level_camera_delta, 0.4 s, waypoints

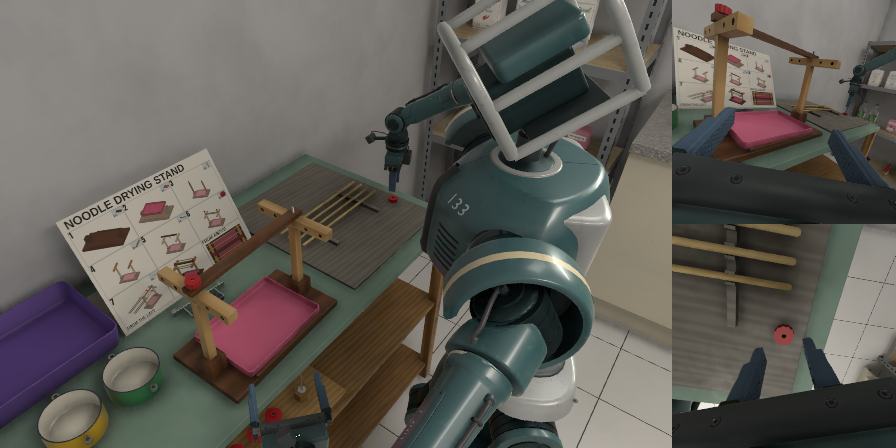R 170 855 1339, 0 100 -1, 28 1 96, 44. L -101 809 578, -23 -12 97, 97 3 23, 110. Base. Camera 932, -1 60 80, 100 1 0

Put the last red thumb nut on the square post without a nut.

R499555500500500500500 L500500500500500500500 B500500500
